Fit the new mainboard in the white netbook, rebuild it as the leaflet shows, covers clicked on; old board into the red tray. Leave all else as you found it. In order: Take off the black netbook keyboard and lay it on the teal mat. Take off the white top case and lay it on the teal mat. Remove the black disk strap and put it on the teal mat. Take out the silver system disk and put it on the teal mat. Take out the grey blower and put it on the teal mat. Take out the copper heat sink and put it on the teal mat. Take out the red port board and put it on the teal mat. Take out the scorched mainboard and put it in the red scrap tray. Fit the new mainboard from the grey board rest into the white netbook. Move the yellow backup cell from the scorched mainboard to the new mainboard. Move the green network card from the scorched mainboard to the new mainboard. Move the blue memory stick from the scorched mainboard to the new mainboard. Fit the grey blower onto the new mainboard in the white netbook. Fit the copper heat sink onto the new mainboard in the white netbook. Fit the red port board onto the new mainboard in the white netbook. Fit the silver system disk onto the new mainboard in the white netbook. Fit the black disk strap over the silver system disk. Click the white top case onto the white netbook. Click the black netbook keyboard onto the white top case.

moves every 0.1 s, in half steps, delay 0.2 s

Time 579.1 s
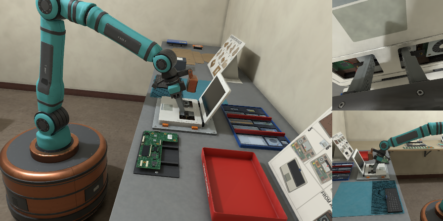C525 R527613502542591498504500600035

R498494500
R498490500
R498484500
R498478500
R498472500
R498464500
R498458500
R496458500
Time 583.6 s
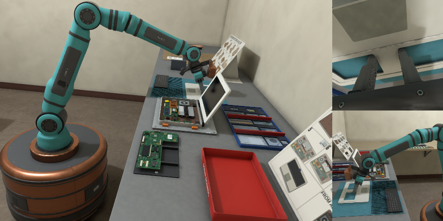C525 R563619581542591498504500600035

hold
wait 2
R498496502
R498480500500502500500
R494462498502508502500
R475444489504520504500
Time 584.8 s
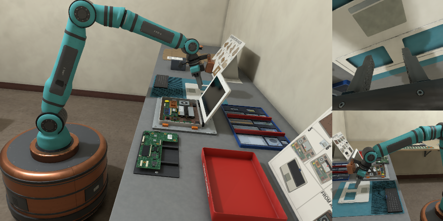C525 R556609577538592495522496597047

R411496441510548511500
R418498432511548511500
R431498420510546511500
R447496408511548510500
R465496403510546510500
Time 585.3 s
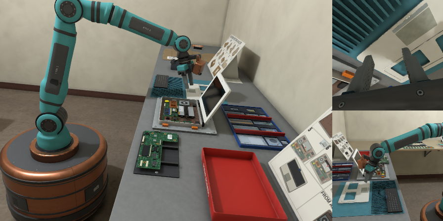C525 R539608566529595491553492584047

R478496398511548511500
R486496397509548510500
R490496398510548510500
R492494397509546511500
R494496396510546510500
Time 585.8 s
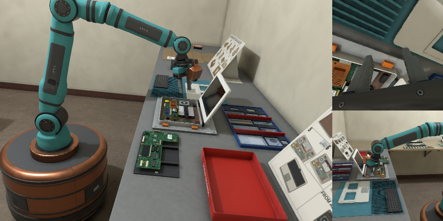C525 R533608545519598491578490561047

R494496397510546511500
R493496396510548510500
R492494397510548511500
R493494399509548510500
R494496402509546511500
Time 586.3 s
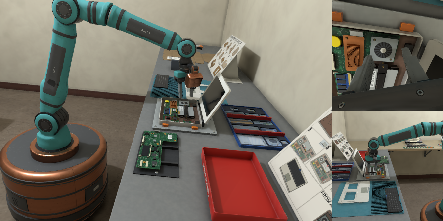C525 R532608524509599494595493532047

R494496406508542510500
R494496420509536507500
R496496435505530507500
R496494460
hold
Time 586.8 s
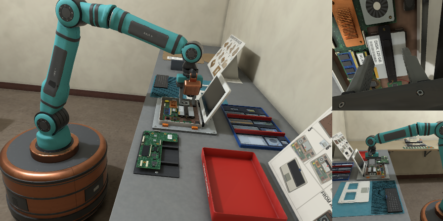C525 R531607505501600499600499502047

R498496496500504500500
R498498500
hold
hold
R498514500500500500476
R498530500
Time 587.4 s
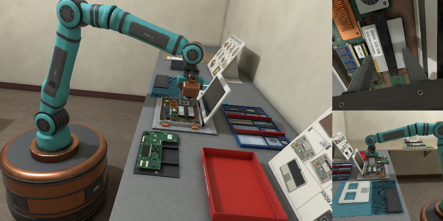C525 R531607502500600500600500495047

R498538502
R498534502
R498522502
hold
hold
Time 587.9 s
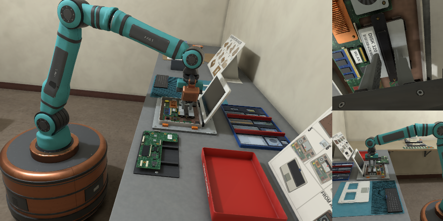C525 R531613502500600500600500495023

hold
hold
R496496500500500500487
hold
hold
hold
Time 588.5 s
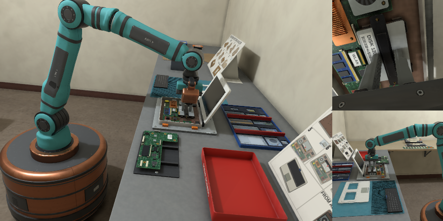C525 R531614502500600500600500495018

R498488502
R498472502500500500497
R499460516500500500506
R498458542
R496466576
R495478606
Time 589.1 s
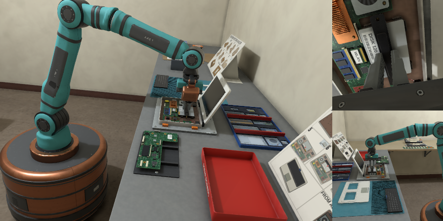C525 R531611502500600500600500495013

R494488624
R492494635
R493496639
R493498643
R495498642
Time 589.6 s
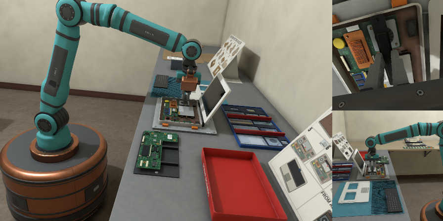C525 R530607522500600499600500495013

R495498642
R494504636
R492514629
R493530608
R494546580
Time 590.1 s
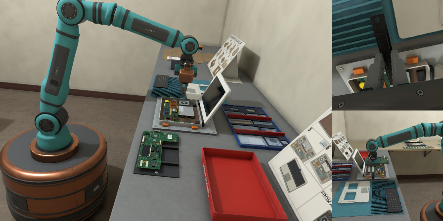C525 R529608550500600499600500495013

R496552548
R497548524
R498534510
R498520504
hold
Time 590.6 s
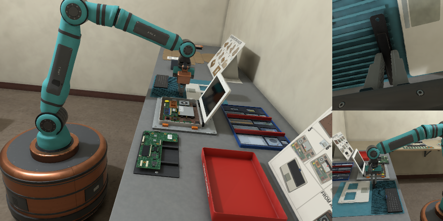C525 R529616565500600500600500495013

hold
hold
R498500500500500500510
hold
hold
hold
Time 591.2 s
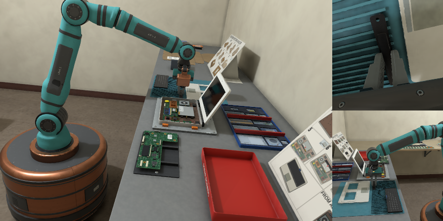C525 R529619566500600500600500495019

R498486500
R498470500
R497452486
R498444462
R499448430
R501460400
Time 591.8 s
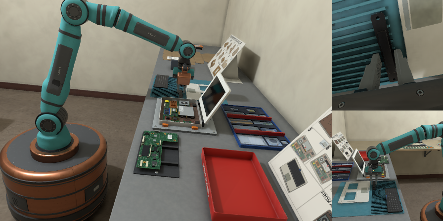C525 R529616565500600500600500495023

R502474378
R502488364
R501494360
R501496358
R501496360
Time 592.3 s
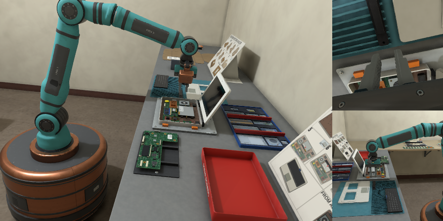C525 R530608546500600501600500495023

R501496360
R502498370
R500498382
R501498402
R500496422
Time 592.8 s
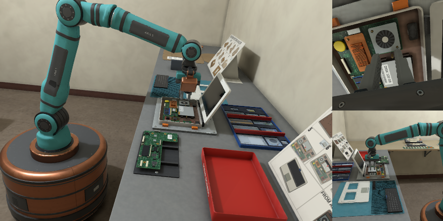C525 R530608517500600501600500495023

R500496448
R499498470
hold
hold
hold
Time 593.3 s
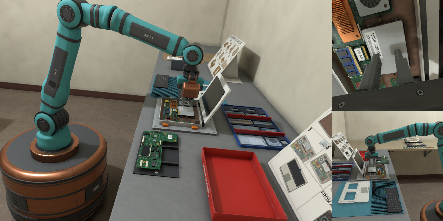C525 R531608502500600500600500495023

hold
R498498502500500500540
R498500502500500500540
R498504502500500500540
R496506502500500498521
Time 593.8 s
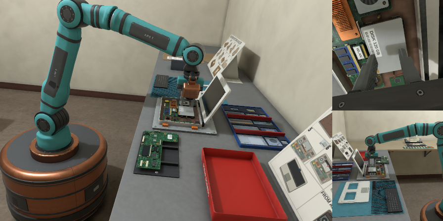C525 R531608502500600500600500495046

R496512502
R496516502
R498522500
R498524500
R498522500
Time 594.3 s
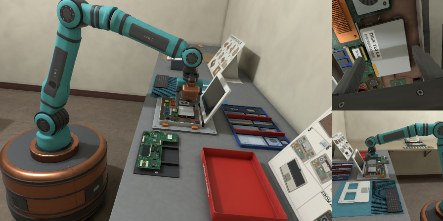C525 R531611502500600500600500495078

R498516502
hold
R498502502
hold
R498498500
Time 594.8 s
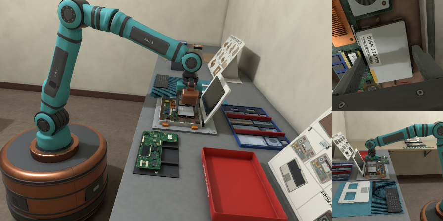C525 R531615502500600500600500495078

hold
hold
R498496500500500500487
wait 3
R496486502
R496468502500500500495
R497456518
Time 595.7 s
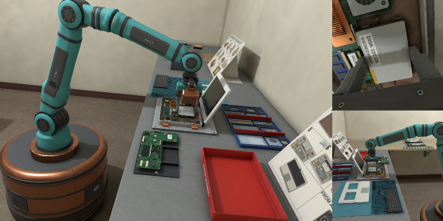C525 R531615502500600500600500495069

R494454548
R494464584
R491476617
R489486637
R489492647
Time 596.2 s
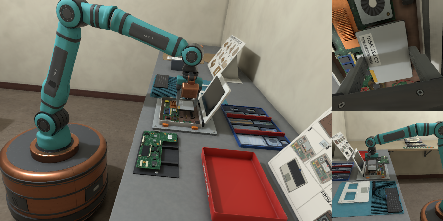C525 R530609507500600500600500495069

R487496651
R487496651
R487496651
R487496651
R487498651
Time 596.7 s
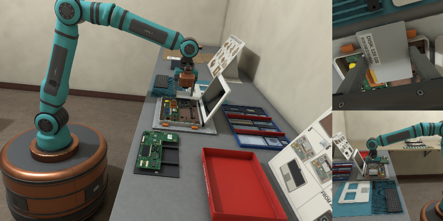C525 R529608536500600500600500495069

R487498651
R487498651
R487498653
R489500649
R489508645
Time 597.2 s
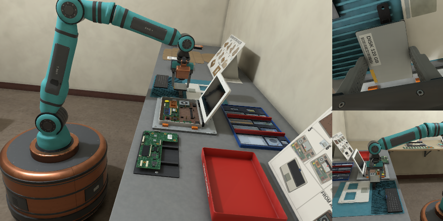C525 R526608566500600500600500495069

R490520627
R491538599
R493546566
R496548534
R499536514
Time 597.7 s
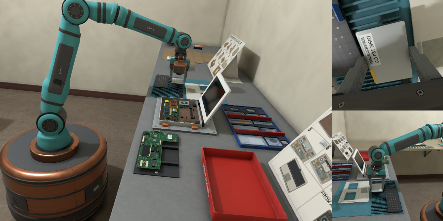C525 R525611593500600500600500495069

hold
R498506502
hold
hold
R498500502498500500510
R498500502498500500509
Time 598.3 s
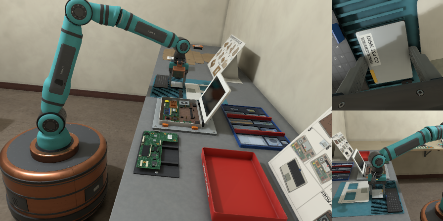C525 R524617597500600500600500495069

hold
hold
R496488500
R498472498
R499456486
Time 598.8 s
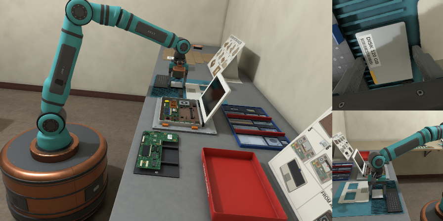C525 R525618598500600500600500495078

R500448464
R503454432
R506466404
R509480381
R510490369
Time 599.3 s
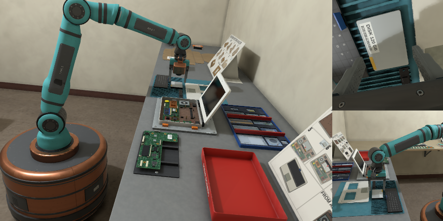C525 R525611593500600500600500495078

R510494365
R508498363
R508498363
R508498363
R510498365
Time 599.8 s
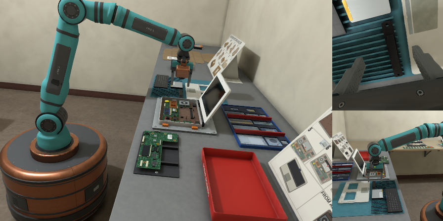C525 R527609567500600500600500495078

R510498367
R508498375
R507498390
R506496408
R505496428
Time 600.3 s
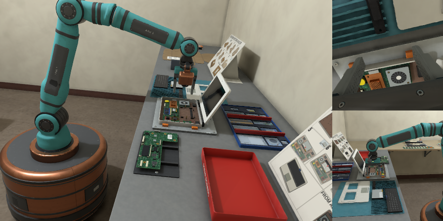C525 R529609540500600500600500495078

R502496450
hold
hold
R498498498
hold
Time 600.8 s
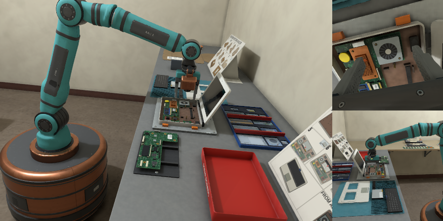C525 R530609526500600500600500495078

hold
R498514500500500500477
R498530502
R498540502
R498536502
R498522500
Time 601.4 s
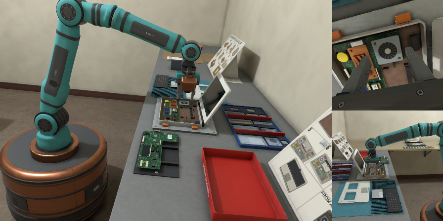C525 R530611525500600500600500495055

hold
hold
hold
R498496502500498500487
hold
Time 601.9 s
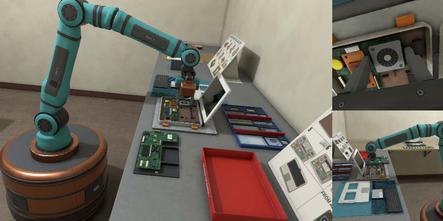C525 R531616525500600500600500495055

hold
hold
R498494500
R498482500
R496466504
R487456521
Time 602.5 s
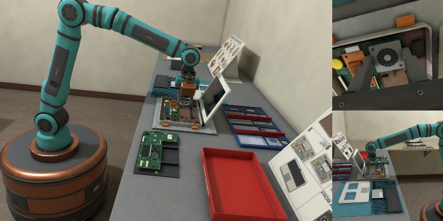C525 R531616525500600500600500496047

R478454541
R463464567
R451476590
R442488606
R440498612
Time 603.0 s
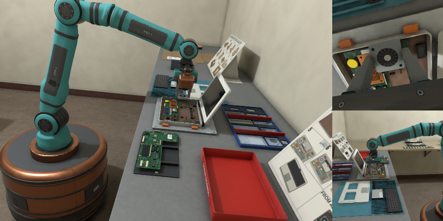C525 R527608532500600500600500496047

R442510608
R448520596
R461534574
R472544551
R485546529
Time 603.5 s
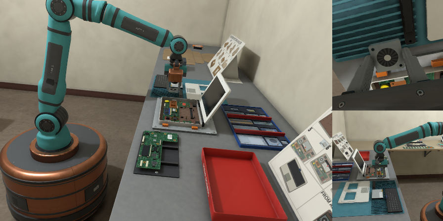C525 R516610553500600499600500496047

R492538512
R494522504
R496510502
hold
hold
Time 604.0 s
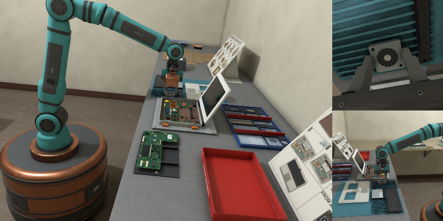C525 R514618558500600500600500496047

R498498502500500500510
R498498502500500500508
hold
R498498500
R498488500
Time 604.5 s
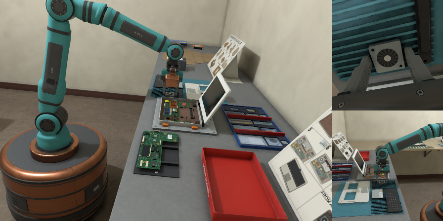C525 R514618558500600500600500496055

R498472500
R500458488
R501448466
R504452436
R507462408
R508476390
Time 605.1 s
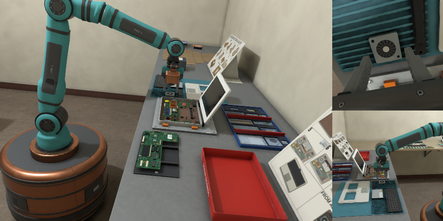C525 R514612555500600500600500496055

R508488382
R508494384
R506496396
R505498412
R503498430
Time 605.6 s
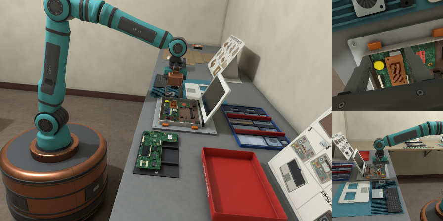C525 R516608533500600500600500496055

R502498452
hold
hold
hold
hold
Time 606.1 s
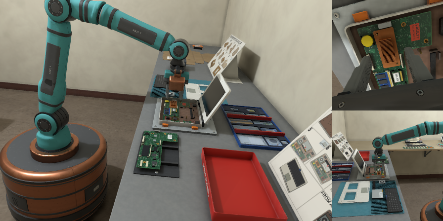C525 R517609521500600500600500496055

R498514500500502498476
R498530500
R498538500
R498536500500500500500
R498522500
hold
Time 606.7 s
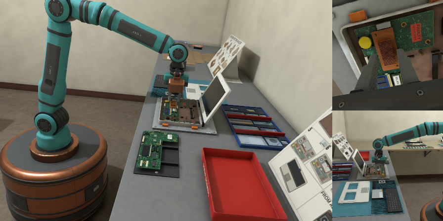C525 R517612521500600500600500495031

hold
hold
R496498502500500500485
hold
hold
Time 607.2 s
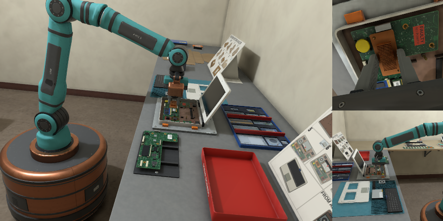C525 R517615521500600500600500496031

hold
R498494500
R498478500
R496460504
R483452529
R469456559
R452470592
